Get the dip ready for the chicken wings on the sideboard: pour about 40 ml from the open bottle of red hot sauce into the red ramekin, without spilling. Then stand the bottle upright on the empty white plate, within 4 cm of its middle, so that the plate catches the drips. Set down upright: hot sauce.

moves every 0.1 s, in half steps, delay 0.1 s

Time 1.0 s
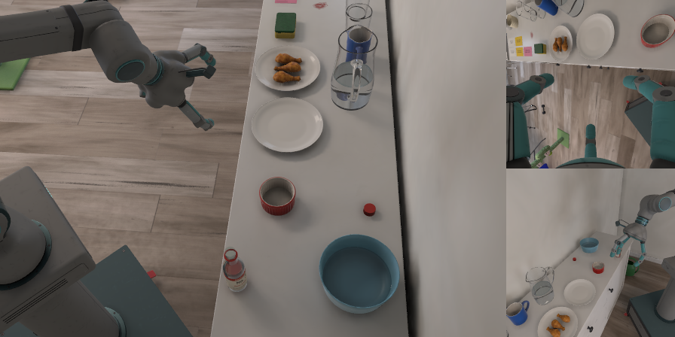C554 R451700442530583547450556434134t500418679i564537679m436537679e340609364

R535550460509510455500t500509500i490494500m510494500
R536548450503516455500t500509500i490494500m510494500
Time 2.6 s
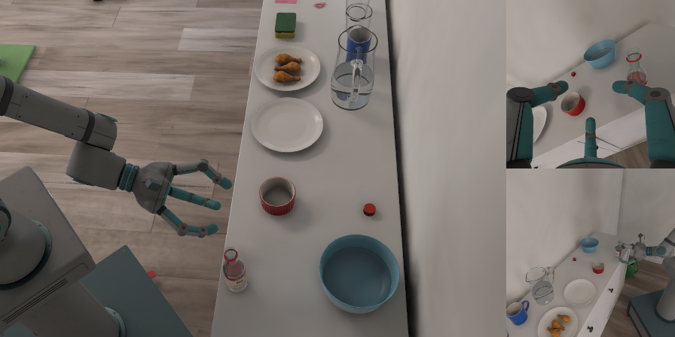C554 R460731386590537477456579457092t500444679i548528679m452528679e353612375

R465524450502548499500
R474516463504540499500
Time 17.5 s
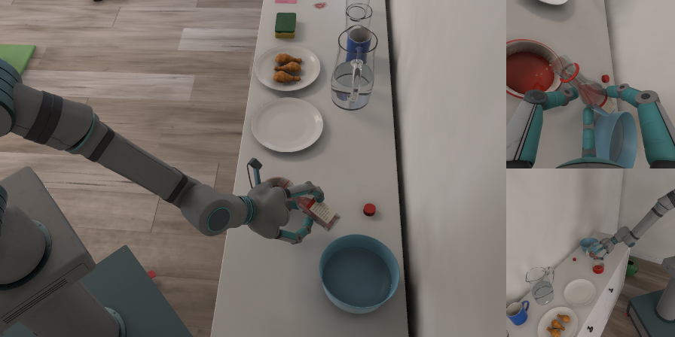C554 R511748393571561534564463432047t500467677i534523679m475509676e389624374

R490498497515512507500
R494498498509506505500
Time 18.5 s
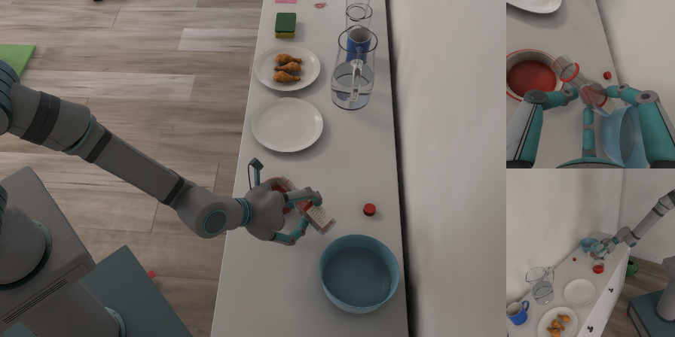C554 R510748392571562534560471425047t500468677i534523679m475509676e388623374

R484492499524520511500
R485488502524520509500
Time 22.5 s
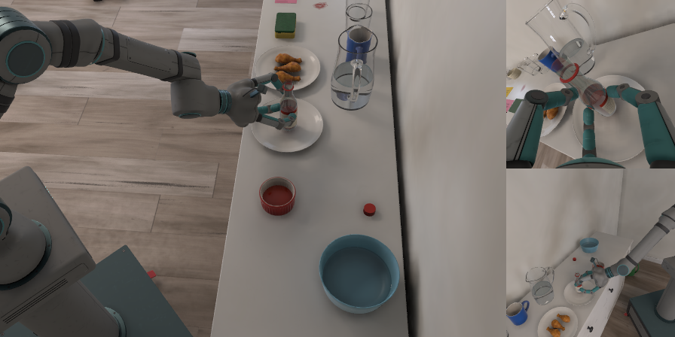C554 R502744472580550534479576438047t500468677i534523679m475510676e388629409

R498510501
R498512499
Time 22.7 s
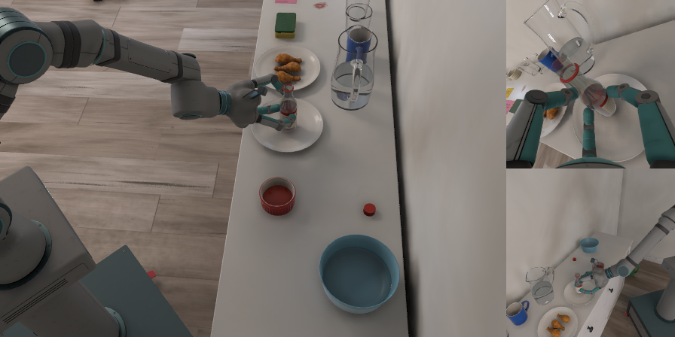C554 R502745472580550534478577439047t500468677i534523679m475510676e388630409

R501510498
R500508500
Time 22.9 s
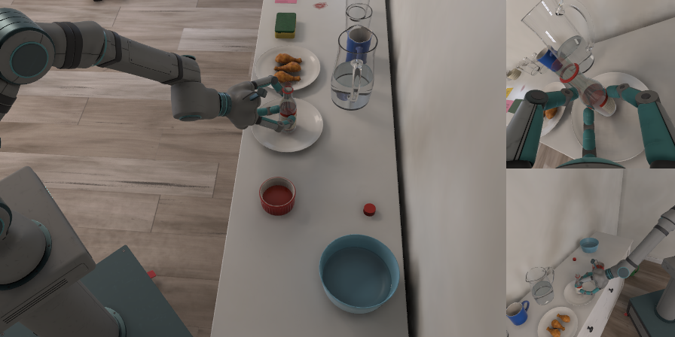C554 R502747472580550534478577440047t500468677i534523679m475510676e389631410

R500508500
R500510500
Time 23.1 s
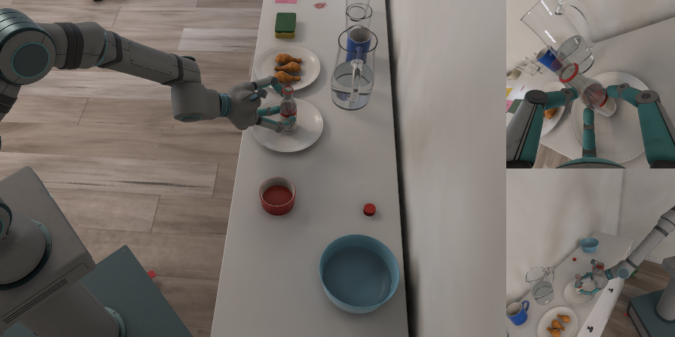C554 R502747473580549534478577440047t500468677i535522679m476509675e389631410

R498498499i482488492m507502498
hold
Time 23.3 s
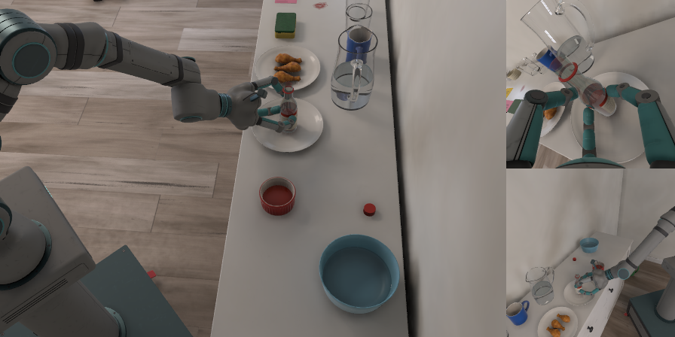C554 R502747473580549534478577440047t500468677i535522679m476509675e389631410

hold
hold
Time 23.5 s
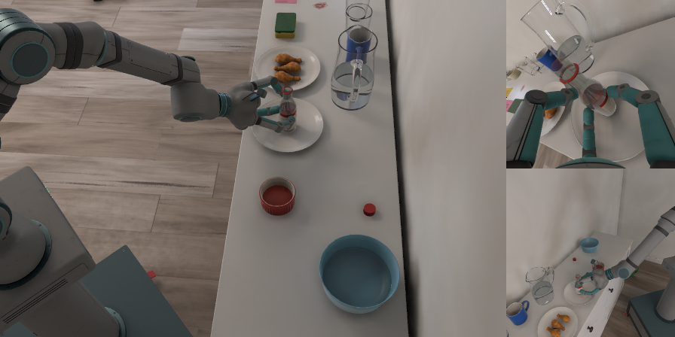C554 R502747472580550534478577440047t500468677i534523679m475509676e389631410

hold
hold
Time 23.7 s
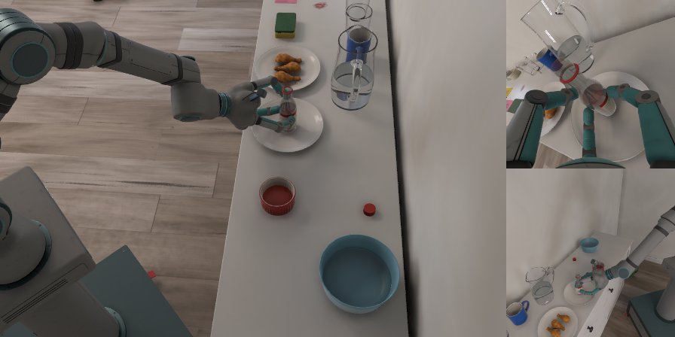C554 R502747472580550534478577439047t500468677i534523679m475509676e389631410

Rt500504498i491493497m504501499
Rt500499500i499500500m501500500
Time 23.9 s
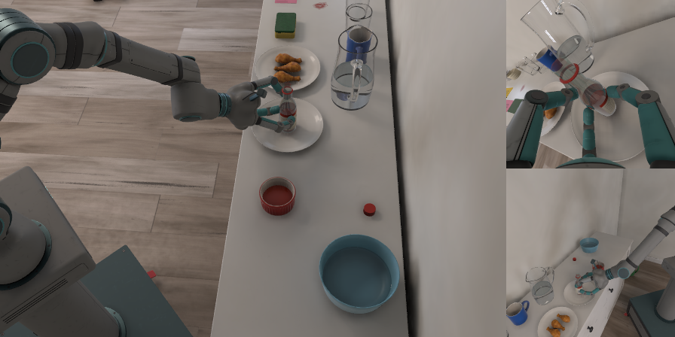C554 R502747472580550534478577439047t500468677i534523679m475509676e389631410

Rt500498500i502501500m498501500
Rt500496500i503502500m496503500
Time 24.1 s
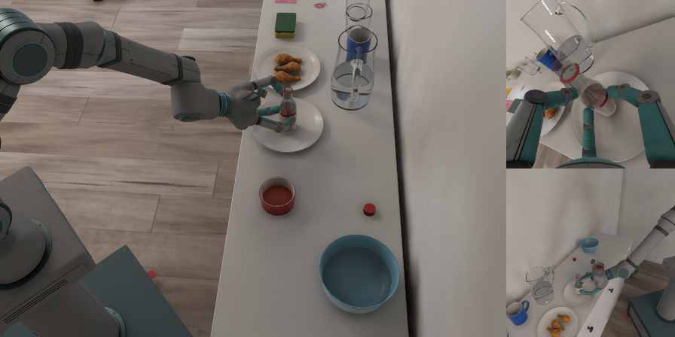C554 R502747472580550534478577439049t500466678i536524679m475509676e389631410

Rt500488500i509504499m486510501
Rt500475501i519509500m476517503
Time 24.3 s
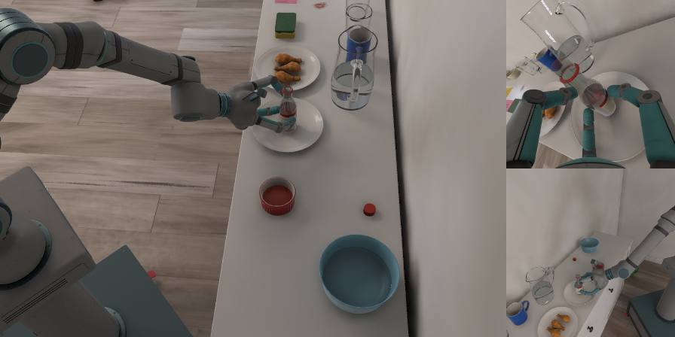C554 R502747472580550534478577439057t500462678i538525679m471512676e389631410

Rt500479501i514505500m479515503
Ri507502500m486511502
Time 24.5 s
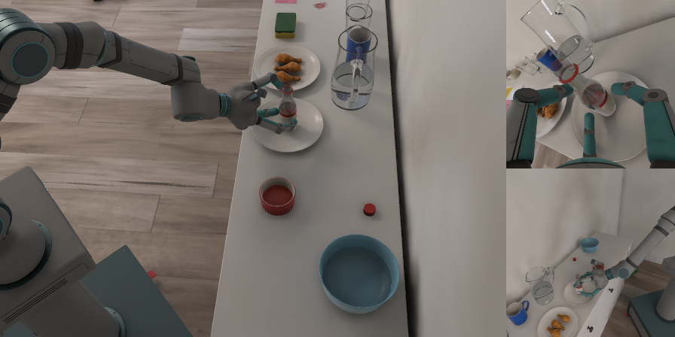C554 R502747472580550534478577439090t500445679i550531679m455524678e389631410

hold
hold
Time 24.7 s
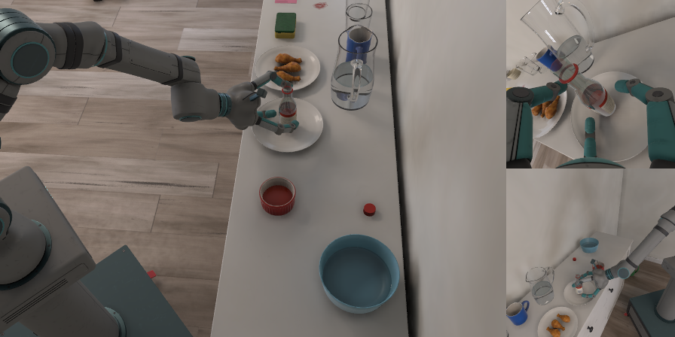C554 R502747472580550534478577439097t500442679i551530679m450528679e389631410

R493496496
R480490490i500499500m499501500
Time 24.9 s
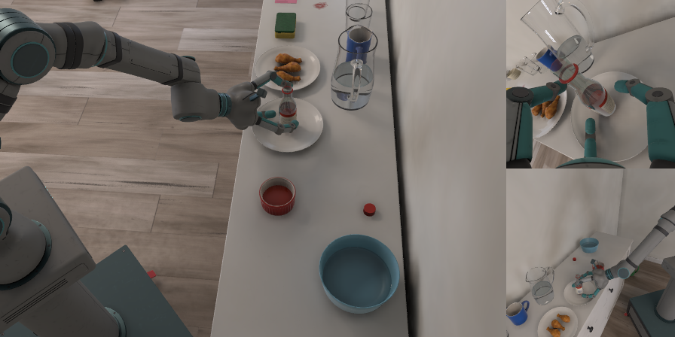C554 R502747472580550534478577439097t500442679i551530679m450528679e389631410

R465484485
R451478481
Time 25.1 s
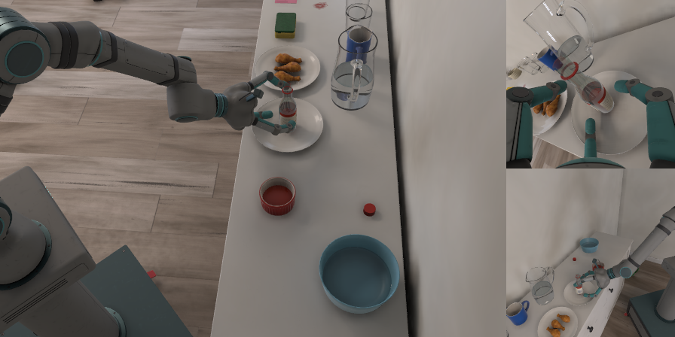C554 R499745471580549534478577439098t500442679i551530679m450529679e387630409

R440470476
R431460471
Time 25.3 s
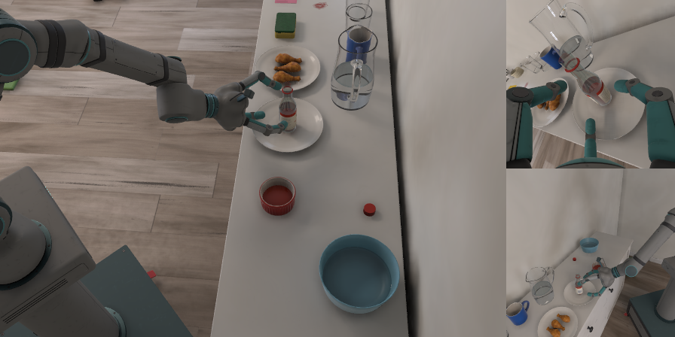C554 R491742468580549534478577439098t500441679i551529679m449529679e381624405

R431452471500500500500
R437448475
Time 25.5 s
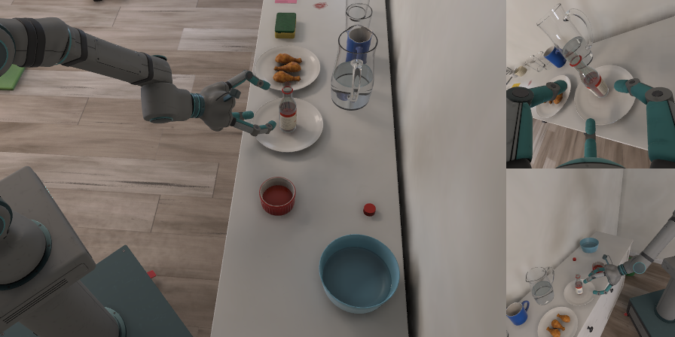C554 R485738465580549534479577440098t500441679i551529679m449529679e378622402

R446448477
R458450481
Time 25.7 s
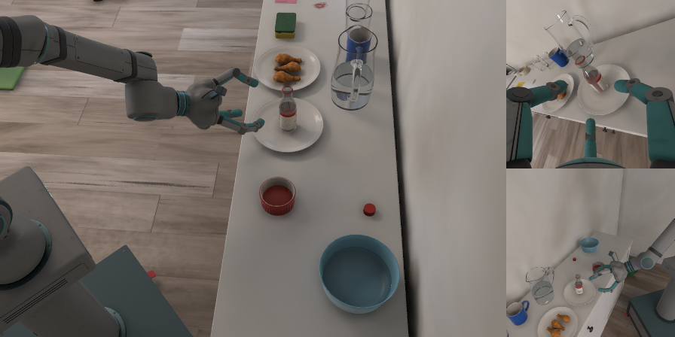C554 R477731462580549534479577440098t500441679i551529679m449529679e368615394

R472464487
R489484497
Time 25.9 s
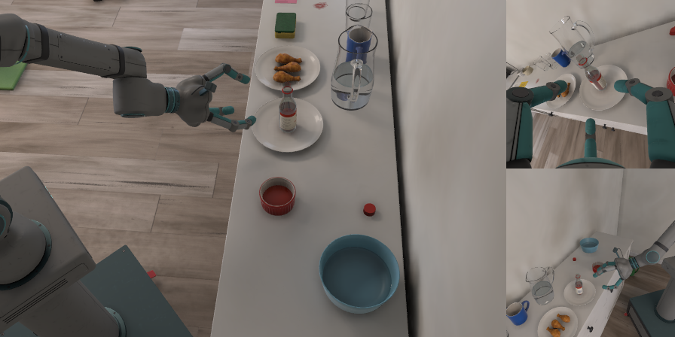C554 R473726460580549534479577440098t500441679i551529679m449529679e365612390

hold
hold
